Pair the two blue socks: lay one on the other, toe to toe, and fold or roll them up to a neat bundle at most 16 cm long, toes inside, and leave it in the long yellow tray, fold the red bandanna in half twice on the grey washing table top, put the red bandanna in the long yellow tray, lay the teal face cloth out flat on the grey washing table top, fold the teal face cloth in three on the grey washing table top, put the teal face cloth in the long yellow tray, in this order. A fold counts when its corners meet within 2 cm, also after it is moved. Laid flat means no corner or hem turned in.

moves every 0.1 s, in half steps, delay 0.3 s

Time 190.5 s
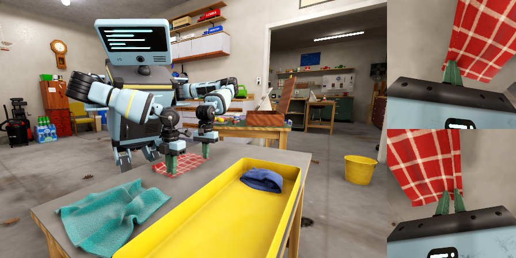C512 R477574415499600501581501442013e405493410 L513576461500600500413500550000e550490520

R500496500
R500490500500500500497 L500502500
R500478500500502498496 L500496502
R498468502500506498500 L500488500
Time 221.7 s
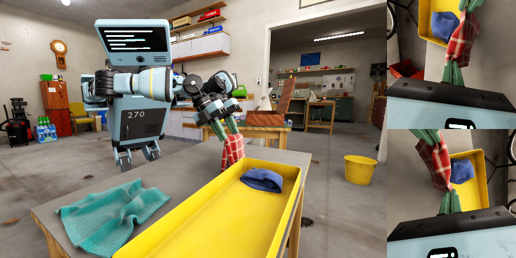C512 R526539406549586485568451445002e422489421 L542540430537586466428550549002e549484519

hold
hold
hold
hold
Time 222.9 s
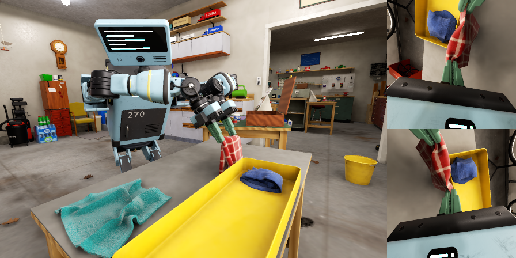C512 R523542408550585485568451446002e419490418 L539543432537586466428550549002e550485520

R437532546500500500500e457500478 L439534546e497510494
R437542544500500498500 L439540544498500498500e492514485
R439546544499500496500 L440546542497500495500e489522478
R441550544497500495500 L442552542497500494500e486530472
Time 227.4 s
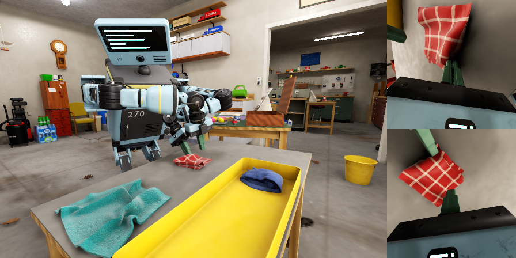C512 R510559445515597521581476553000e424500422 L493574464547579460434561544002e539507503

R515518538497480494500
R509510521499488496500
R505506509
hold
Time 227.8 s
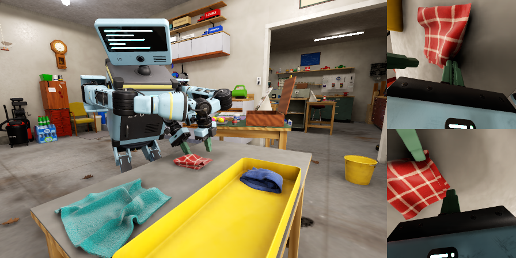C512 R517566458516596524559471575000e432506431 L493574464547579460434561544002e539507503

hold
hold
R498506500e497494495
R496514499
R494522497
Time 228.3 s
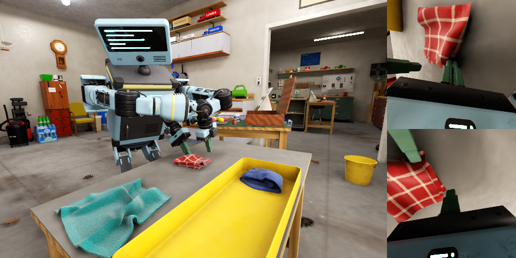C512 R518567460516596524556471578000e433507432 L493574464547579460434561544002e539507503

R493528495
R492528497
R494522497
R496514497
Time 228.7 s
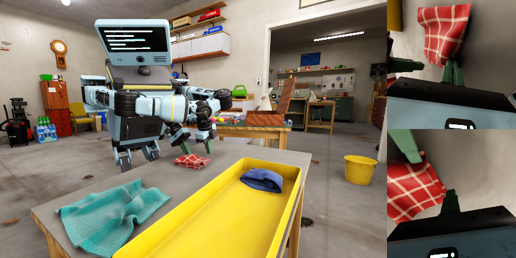C512 R517569460516596524556471578000e433508432 L493574464547579460434561544002e539507503

R498508498
hold
hold
hold
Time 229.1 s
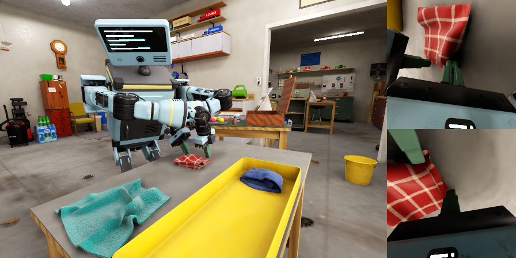C512 R516574459517596524556471577000e432511431 L493574464547579460434561544002e539507503

R500502500
R502504502
hold
hold
R500506500
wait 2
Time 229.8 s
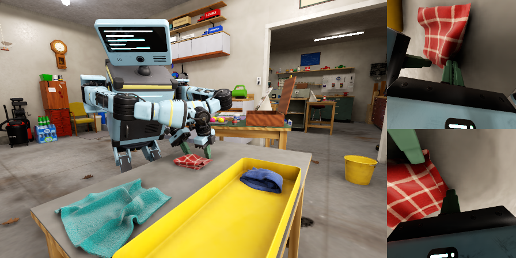C512 R516574459517596524556471578000e432511431 L493574464547579460434561544002e539507503

hold
L500498500
L498494502
L494496503
L489498505
L487500506
L487500506
L489500505
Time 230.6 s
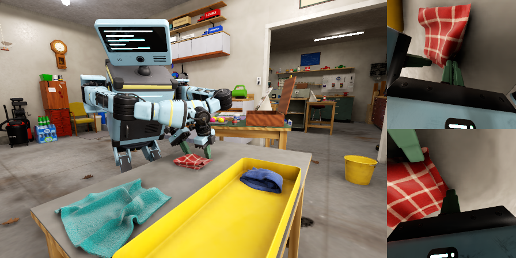C512 R516574459517596524556471578000e432511431 L492573465547579460434561544002e539507503

L491500505
L493502505
L495502503
hold
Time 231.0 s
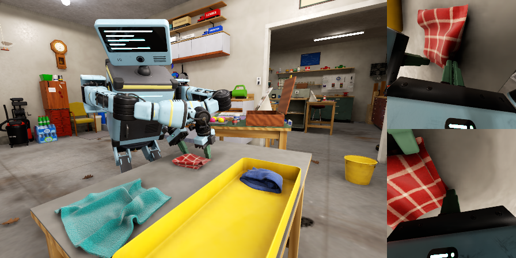C512 R516574459517596524556471578000e432511431 L490573466547579460434561544002e537508501

hold
L496498501500500500516
L494496503
hold
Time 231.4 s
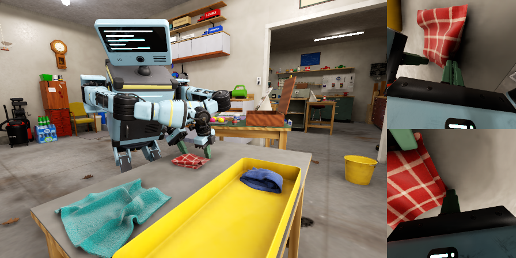C512 R516574459517596524556471578000e432511431 L489573466547579460434561544002e536509501

hold
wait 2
L495500503
L491498509500500500503e493500493
L482494514502500502500e488484484
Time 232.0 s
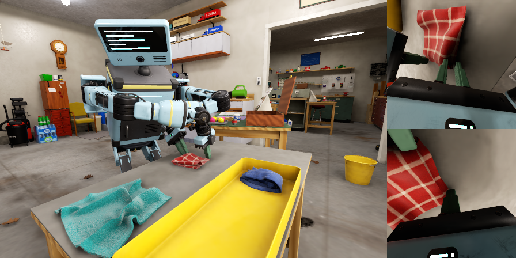C512 R516574459517596524556471577000e432511431 L488573467547579460434562544018e536509500

L478490515505500507500e488472482
L478482515512502518500e508470503
L484474512518502527500e527470526
L491474507520500527500e532476533
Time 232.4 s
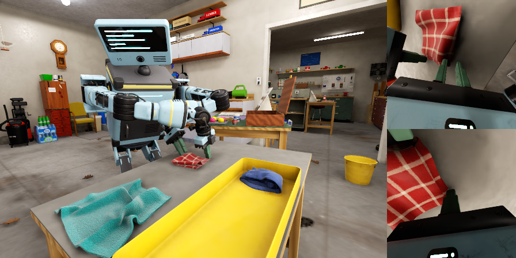C512 R516574459517596524556471578000e432511431 L485572469546580460434560544021e534508498

L495482503515500520500
L498490502509500511500
L500496500505500505500
L500498498502500502500
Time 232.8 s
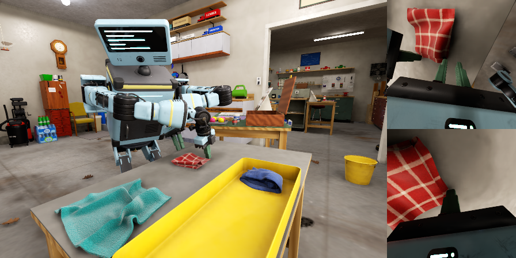C512 R516574459517596524556471578000e432511431 L482567471531590470425542551021e538502502

hold
hold
hold
R500500502
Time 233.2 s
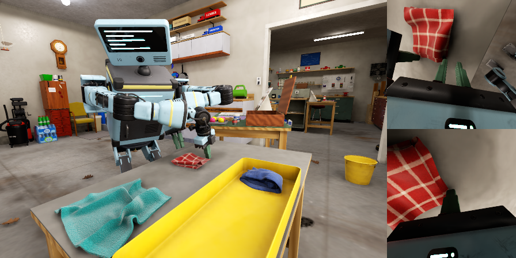C512 R516574459517596524556471577000e432511431 L482566471527592473423537552021e540501504

R500494502 L502500500500500500497
R502482500 L502500502
R502468498500504500500 L503498505502500502493
R499456492499512504500 L509494507503500505500
R494452483499522508500 L515490508503502506495
R486460470498540512500 L523488511503502508500
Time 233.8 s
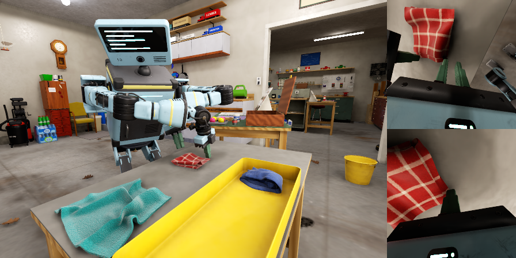C512 R516573460516596524556471577000e432510431 L482566471527592473423538552018e541501504

R478470457498556516500e485466480 L528490514502502512500
R471482445499568520500e481468479 L532492515504502515500
R468490443499574520500 L536494515504502517493
R464498440497578520500 L544496506501502518500
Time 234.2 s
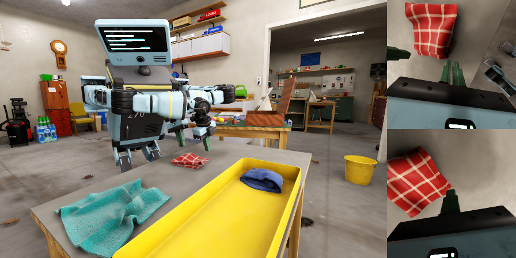C512 R515564456515597521570475566000e431505429 L485564473522594475422533554007e545499510

R464500440495580520500 L551498497501502518500
R462506442493580519500e484482486 L561502484501502518500
R460510442490578517500 L568504473499502520500
R465512451490570513500 L567506465499502520500
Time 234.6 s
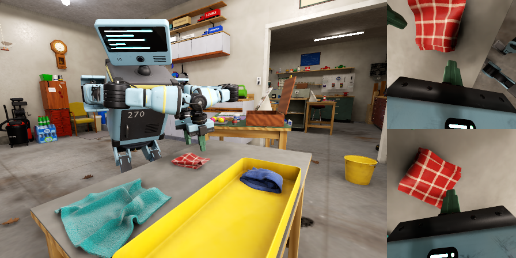C512 R508561444511599512597487520000e427499424 L493563476510597476420522555000e553498527

R469514459490560511500 L560508460501502518500
R480514471491542509500 L549510456502502514500
R488512482493526507500 L538512457503502510500e499502490
R493508491495514505500 L525510467503500508500e497500481
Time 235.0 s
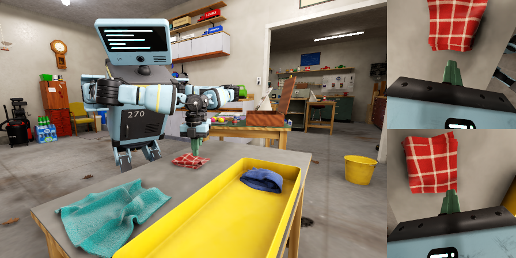C512 R500562432503600502593498464000e423497421 L507563471496597477418510557000e558499543

R497506495496508501500 L513506478
L506502489500500502500
L503502496
hold
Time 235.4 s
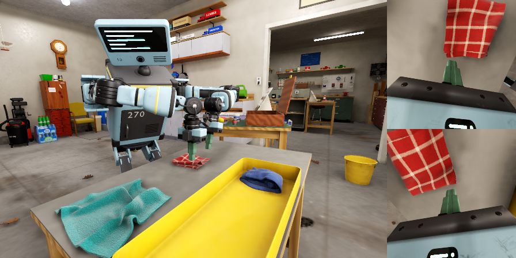C512 R497565427497600497582501443000e423497421 L516566463486597479418501558000e557500542

R500502500
hold
hold
R500506498500500502500 L498506498498500502500
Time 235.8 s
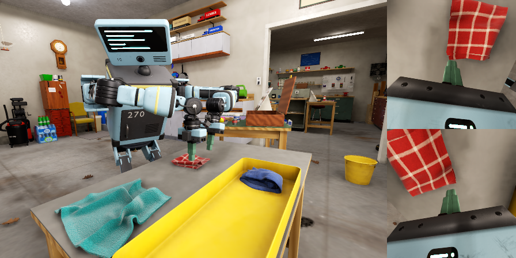C512 R496565427498600496582500442000e422497421 L517566461485597479418500558000e557500541

R500514498e507500505 L494514497493500505500
R503524496 L491526495491500507500
R505528495498500500500 L489530492489500509500
R503528496498500502500 L489530492489500509500
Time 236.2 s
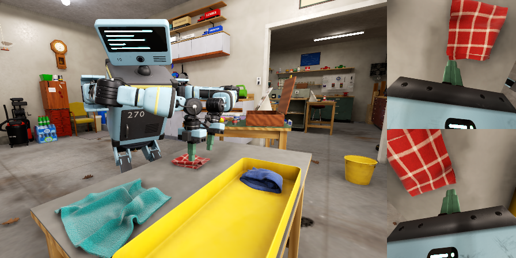C512 R496566427497600496582500442000e423498421 L517567461485596478418500558000e557500541

R502520498 L491524493491500505500
R504514503 L495518495
R505508507 L497512495
R507504509 L498506498
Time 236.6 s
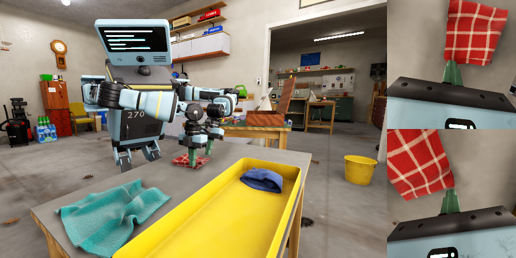C512 R497572426496600495582500442000e424500422 L514573460479593471418500558000e557505544

R509502511 L500502500
R507504509
R505504507 L500502500
R501506504
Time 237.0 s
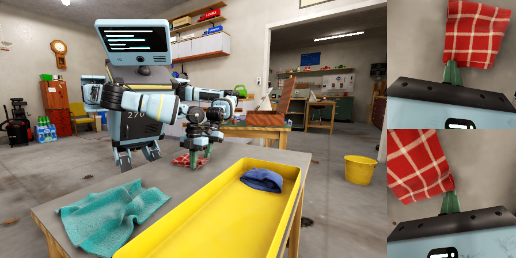C512 R498574427496600495582500442000e426501423 L514575459479593470418500558000e557506543

hold
R500502500
hold
hold
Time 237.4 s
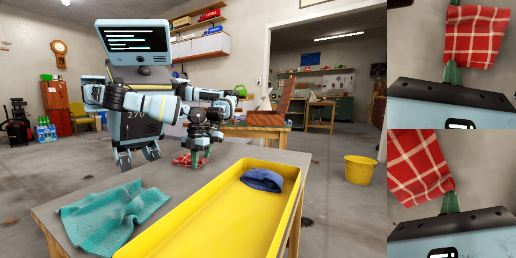C512 R499575429496600495582500442000e427502424 L514575459479593469418500558000e557506543

R500502500
hold
R500504500 L500504500
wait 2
L499502496
L497502492
L498502488
L498500488
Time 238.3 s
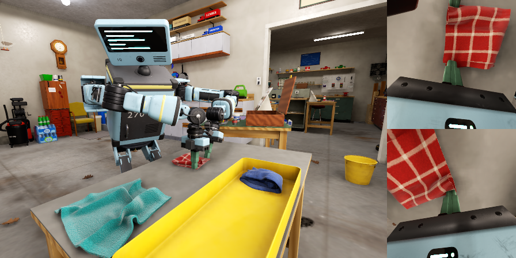C512 R499575429496600495582500442000e427502424 L514575459479593469418500558000e557506543

L498500488
L498500488
L497500490
L497498490
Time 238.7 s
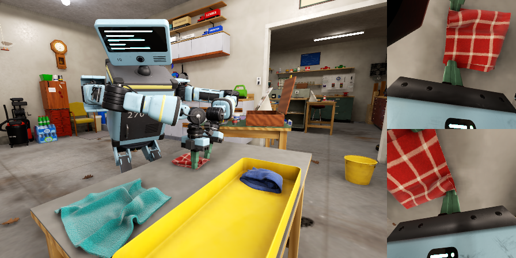C512 R499575429496600495582500442000e427502424 L513575457479593470418500558000e557507541

hold
hold
hold
hold
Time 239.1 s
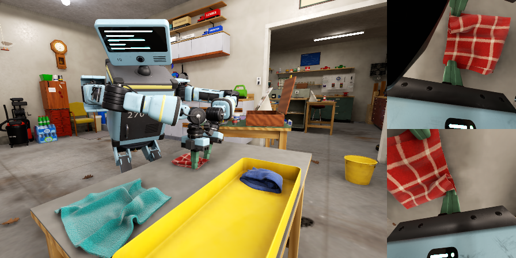C512 R499575429496600495582500442000e427502424 L513575454479593470418500558000e556507539

hold
L502500502
L503498506
L505500509500502502500
L507502509
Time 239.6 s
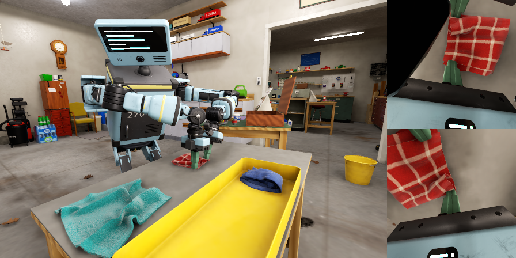C512 R499575429496600495582500442000e427502424 L512575454479593470418500558000e556507539

L505504507
L499504504
L500504500
hold
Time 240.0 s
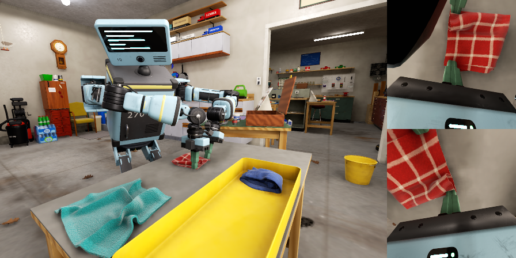C512 R499575429496600495582500442000e427502424 L514575456478593470419500558000e557507541

L499504496
L497504494
L497504492
L497504492
L497504490
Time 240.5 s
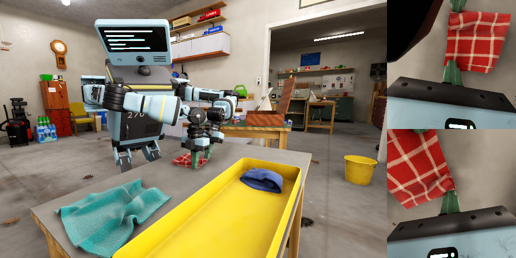C512 R499575429496600495582500442000e427502424 L513575456478593469419500558000e557507541

L497502492
L499502494
hold
hold
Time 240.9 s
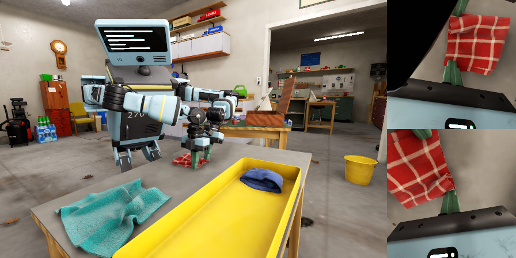C512 R499575429496600495582500442000e427502424 L513575454478593470419500558000e556507539

hold
L498504498
L497504494
L497502494
L497504494502500498500
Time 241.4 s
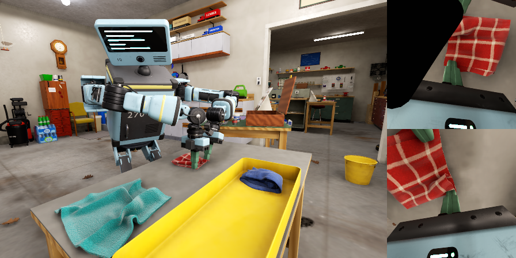C512 R499575429496600495582500442000e427502424 L513575453478593470419500558000e556507538

L499504496509500491500
L498504498520500487500
L498506498525498483500
L498506498525500483500
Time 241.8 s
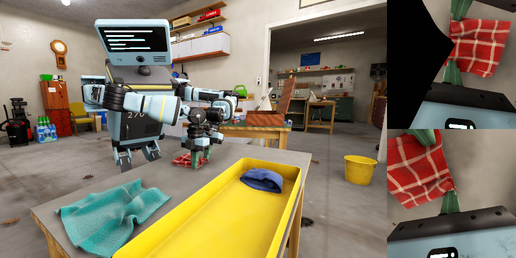C512 R499575429496600495582500442000e427502424 L512575452479593471419500558000e556508537

L500506498523500481500
L500506500523500483500e479482449
L500504500514500490500
hold
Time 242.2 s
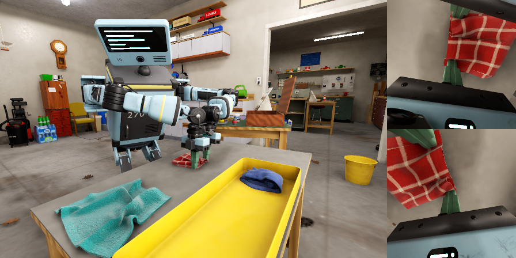C512 R499575429496600495582500442000e427502424 L512576452490599487419499558000e553505527

hold
hold
hold
R499504496
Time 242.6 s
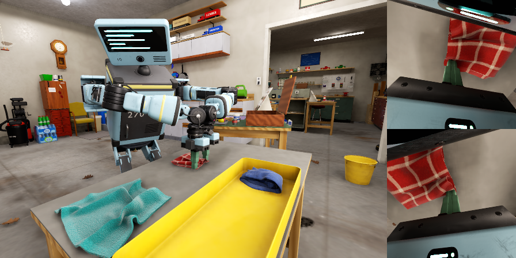C512 R499575429496600495582500442000e427502425 L512576452497600495419500558000e550503520

R497504494
R493504491498500500500
R493504491
R493504491
R493504491
R493504491
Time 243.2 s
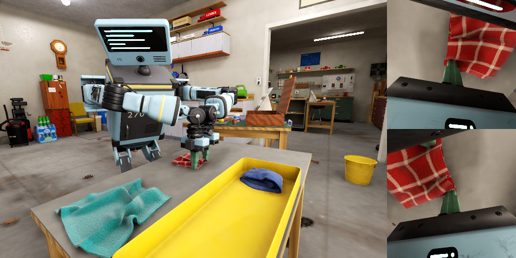C512 R499575428496600494582500442000e426502424 L512576452497600495419500558000e550503520

R493504491
hold
hold
R498504498
